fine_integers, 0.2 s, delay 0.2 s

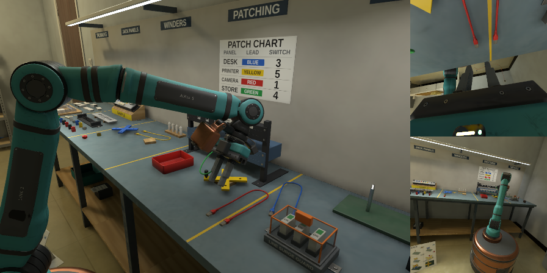R 164 -605 927, -41 38 -83, -69 -73 1, 28. Base. Camera -508 -619 1284, 95 7 -31, 7 -100 0
16435,-60528,92663,-26155,10455,8053,2823,0,0,0

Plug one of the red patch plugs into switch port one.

16262,-60407,91035,-25853,10342,8549,2123,16,-13,1
